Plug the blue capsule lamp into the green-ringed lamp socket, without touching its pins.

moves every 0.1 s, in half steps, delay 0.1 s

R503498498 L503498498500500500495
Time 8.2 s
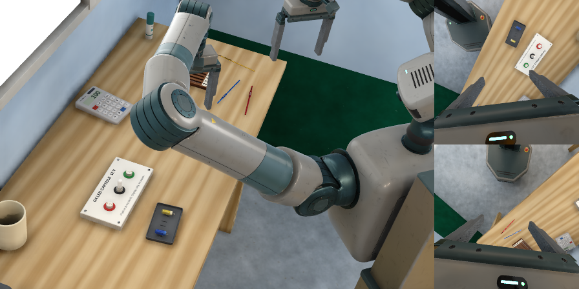C543 R590760621500600500407500464128e673708632 L514767559500600500407500464128e503699474

L502504489497496500500
L501514474493492497484
L499528454489484495500
L498540435484476492483
L499550422480470489500
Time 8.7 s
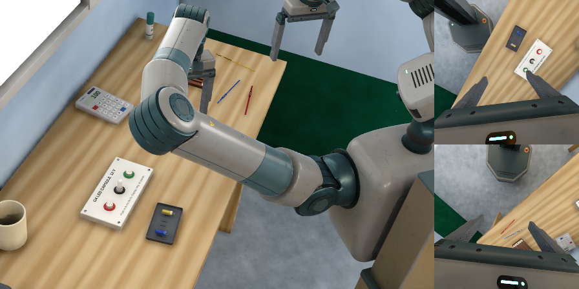C543 R590760620500600500407500464128e673708632 L513770554502600496409500458097e502701473

L500556417476468487480
L500558417475466486500
L498558421477466485481
L497558423477466485500
L497558426478466483484
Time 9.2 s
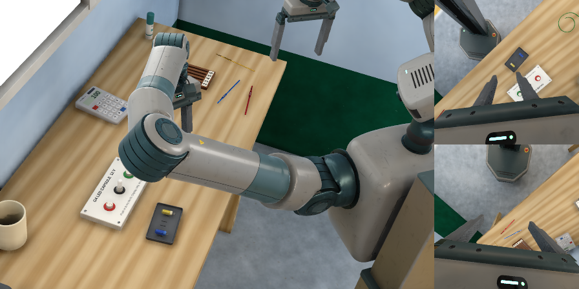C543 R590760620500600500407500464128e673708632 L512783537516597482422501437055e499710465

L499558430480466482500
L497558433482466481490
L498558438481466479500
L498560442482466478500
L499560450482466478500
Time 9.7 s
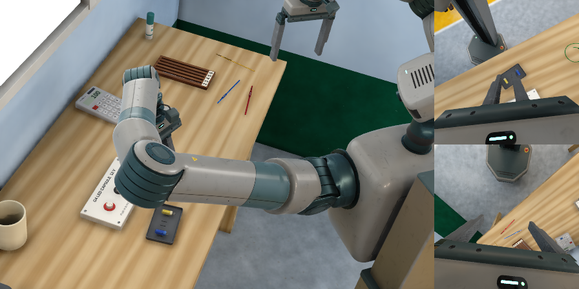C543 R590760620500600500407500464128e673708632 L511795523534591475439501421029e498719456

L498560452485466479500
L497562458487466478500
L498564462488466476497
L498564470491466477500
L500560476492470479500
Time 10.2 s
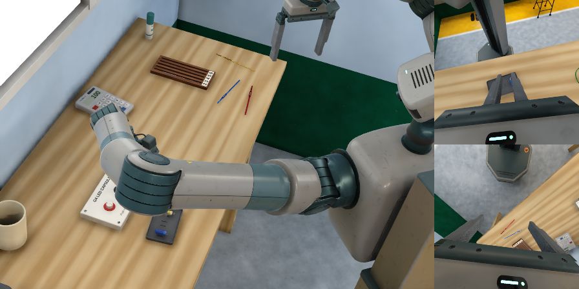C543 R590760620500600500407500464128e673708632 L511810513558579478465500406026e498722454

L500552483494474485500
L501544492496482488500
L502530496497488492500
hold
L502504499
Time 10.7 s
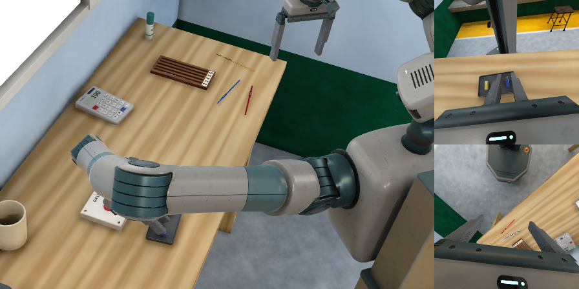C543 R590760620500600500407500464128e673708632 L510820510570570486480500402026e495727454

hold
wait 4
L503496498
L505494497
hold
L504496499
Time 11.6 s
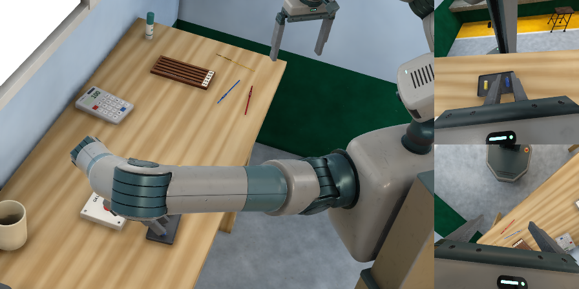C543 R590760620500600500407500464128e673708632 L510821510570570486481500402026e495728454

hold
hold
L500502500501500502492
L500504500
L500508500
L502510499
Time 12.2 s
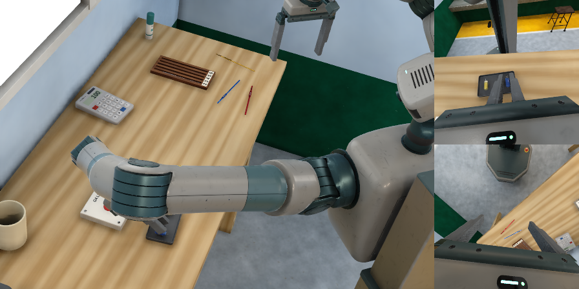C543 R590760620500600500407500464128e673708632 L510821510569571486481500402018e495727454

L502514499
L502514499
L503512500
L503508500
L503504498
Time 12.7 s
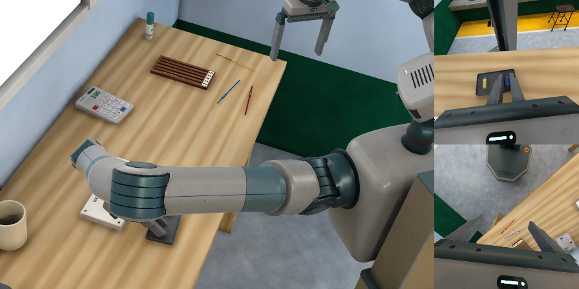C543 R590760620500600500407500464128e673708632 L510824510569571486480500402018e494729455

hold
L503498498500500500500
L502498499500500500483
hold
L502498499
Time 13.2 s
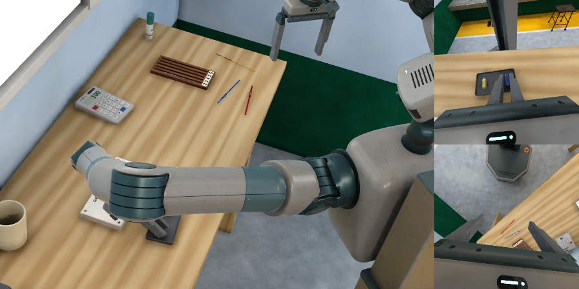C543 R590760620500600500407500464128e673708632 L510825510569571486480500402011e494730455

hold
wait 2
L500482503501498504500
L497468507501496509500
L493454517503494518500
R504498499 L489452525506492525500
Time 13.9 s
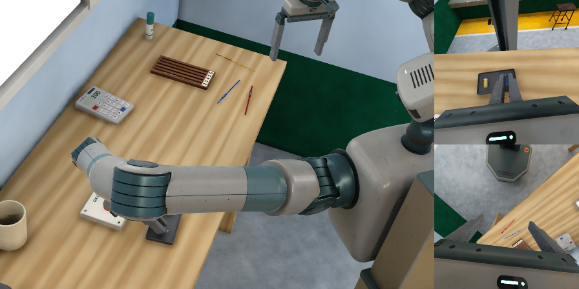C543 R590760620500600500407500464128e673708632 L509822511567573487482500402011e495728454

L483456534507488534500
L479462537508486539500
L479468539506484543500
L478472542506484543500
L478476542504484544500
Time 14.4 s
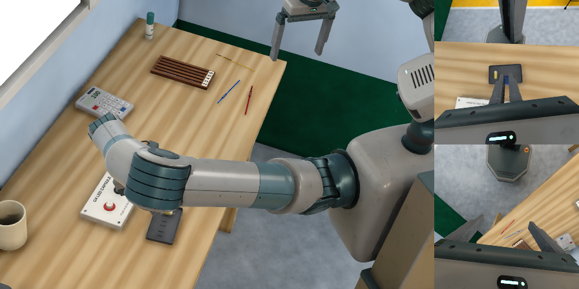C543 R590760620500600500407500464128e673709632 L505813519546589496491500400011e502716451

L478480542503486542500
L477482541501486543500
L478484542501486543500
L480486541501484543500
L481488543500484544500
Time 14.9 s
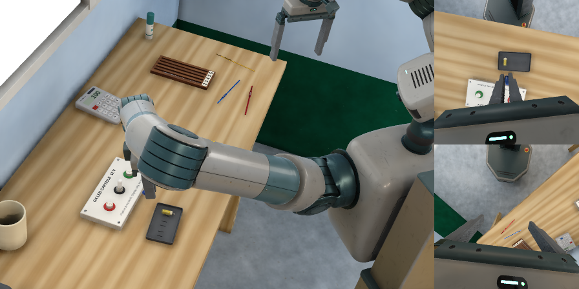C543 R590760621500600500407500464128e673709632 L500810528515599499502499400011e508704454

L481490543500484544500
L481492543498486543500
L481494543497486541500e507450593
L481496543496486542500e492472596
L481498543494486543500e479492598
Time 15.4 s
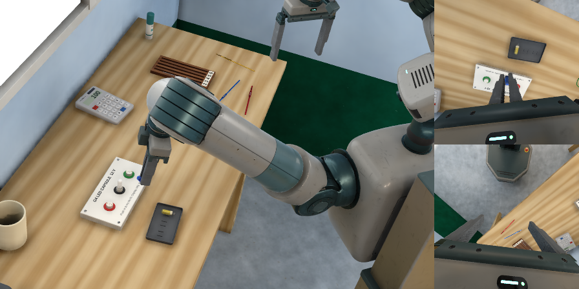C543 R590760621500600500407500464128e673708632 L495808537483598497514499401011e511691470

L481500545494486543500e470508602
L481502545494486543500e466516615
L481504545493484542500e468522628
L480508544491484543500e473528642
L480512544490486541500e478538648
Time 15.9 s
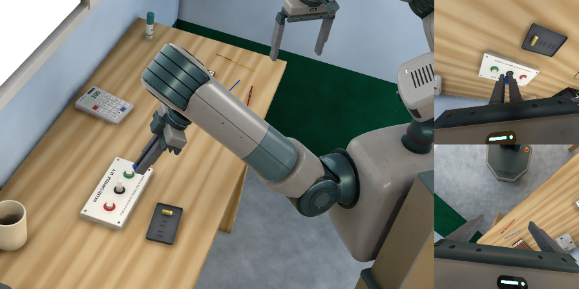C543 R590760621500600500407500464128e673708632 L490809547454588487525499403011e506691493

L483518542491488539500e480546642
L487522536491490533500e481554626
L491526526495492523500e483554598
L494524516496494515500e486544566
L499516506e491530536
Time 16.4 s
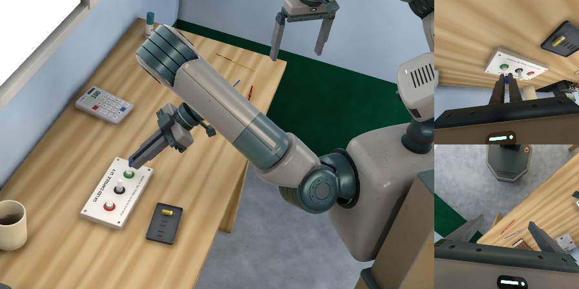C543 R590760621500600500407500464128e673708632 L487813555436573477533500406011e502700522

Le496514515
L502500499
hold
hold
L502502499e491514501
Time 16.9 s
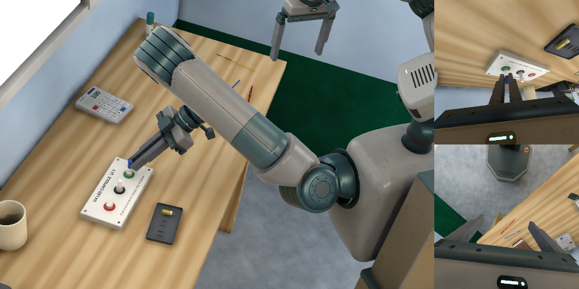C543 R590760620500600500407500464128e673708632 L486816556434571476534500406011e501703526

L500504500e483524497
L500506500e480528492
L500506497e480530492
L502504499501502502500e483528493
L503502498e483528493
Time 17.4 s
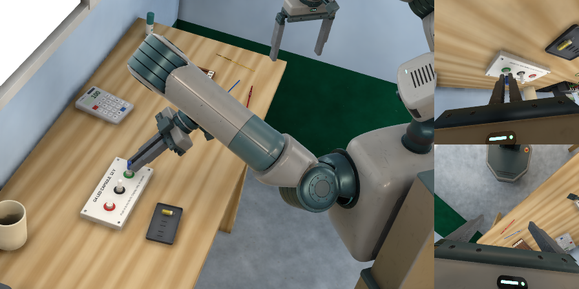C543 R590760621500600500407500464128e673708632 L486817556434571476535500406011e498707524

L502502499e485526493
L503504498e485524493
L502506499e490520500
L502508499e493516505
Le496510505
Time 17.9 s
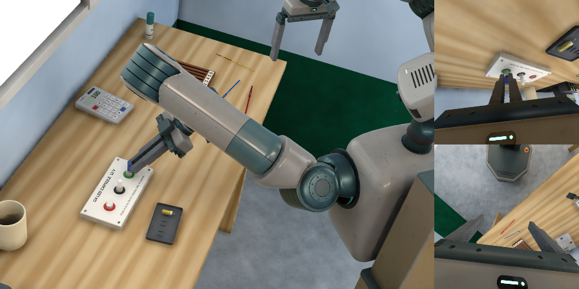C543 R590760621500600500407500464128e673708632 L486818556433570476534501406011e494712522

hold
hold
L502506499
L502510499
L502512499
L502512499
